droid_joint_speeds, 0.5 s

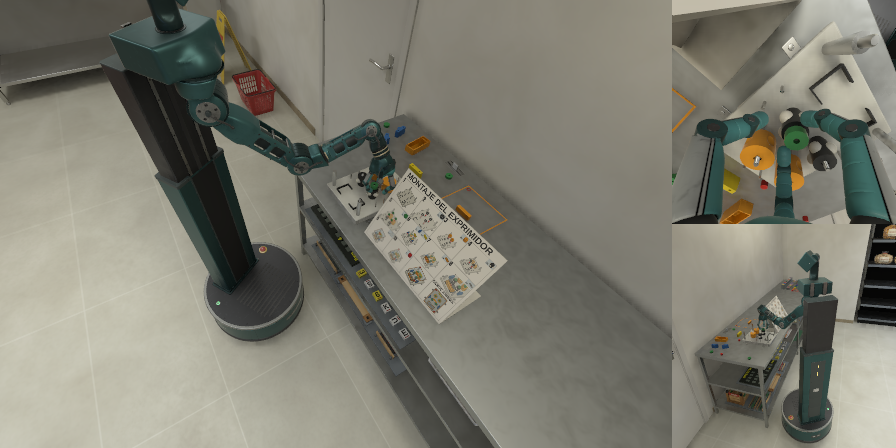R joints -43 38 78 -31 -90 -133, 500 319 103, 0 1 -100, -98 20 0, 48, tips 0 -30 152, 27 15 152, -31 18 153. Torso joints 724. Base. Camera 757 -550 1005, -27 55 -79, 88 48 3

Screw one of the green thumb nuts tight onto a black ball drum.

[-0.08, -0.08, 0.13, -0.04, -0.09, 0.03, 0.74, 0.000, 0.003, 0.000, -0.005, -0.002, 0.001, 0.004, -0.003, 0.000, 0.000, 0.001, 0.000, -0.003]
